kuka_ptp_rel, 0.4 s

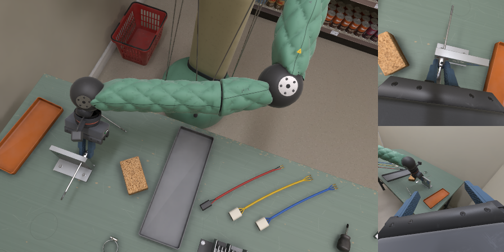R joints -1 40 18 116 93 -58 113, 698 -455 361, 69 68 -23, 71 -58 40, 110. L joints 55 17 -75 82 -153 79 75, 885 -37 76, 49 9 -87, 18 -98 0, 16. Torso joints 901. Camera 993 280 847, -41 -11 -91, -48 87 11

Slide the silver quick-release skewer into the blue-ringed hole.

L: PTP_REL {A1 -0.15, A2 0.22, A3 -0.02, A4 0.71, A5 -0.13, A6 0.40, A7 0.28}
L: GRIP(0.0)
